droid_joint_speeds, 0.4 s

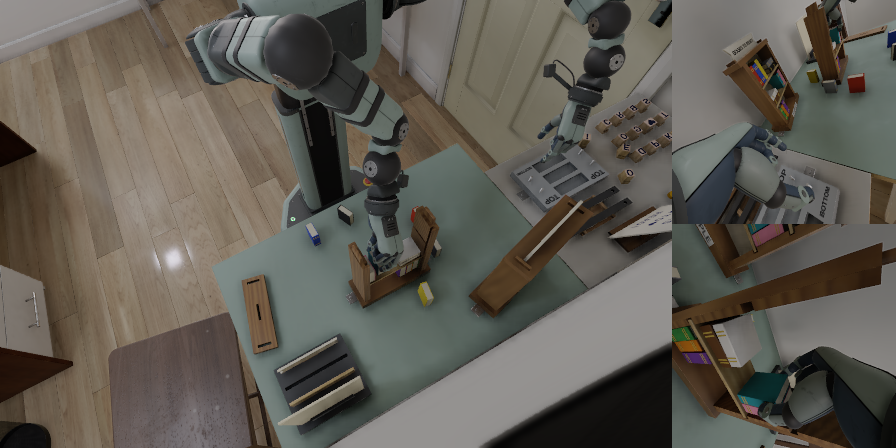R joints 123 -11 38 109 61 12 12, 492 -112 150, 0 -44 -90, 100 1 0, 24, tips 13 13 105, 13 62 105, 5 38 53, -9 37 46. L joints 106 81 60 94 44 -28 -98, 442 366 143, -18 -24 -95, -81 58 0, 38, tips 13 -5 104, 13 -73 105, 5 -36 62, -8 -34 56. Torso joints 766. Base. Camera 744 -269 891, -44 14 -89, 47 88 -9

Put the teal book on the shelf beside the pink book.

[-0.06, 0.02, -0.06, -0.04, -0.03, 0.04, -0.01, 0.89, 0.000, 0.000, 0.000, 0.000, 0.000, 0.000, 0.000, 0.000, 0.000, 0.000, 0.000, 0.000, 0.00, 0.00, 0.00, 0.00, 0.00, 0.00, 0.00, 0.53, 0.000, 0.000, 0.000, 0.000, 0.000, 0.000, 0.000, 0.000, 0.000, 0.000, 0.000, 0.000, 0.000, 0.000, 0.000, 0.000]
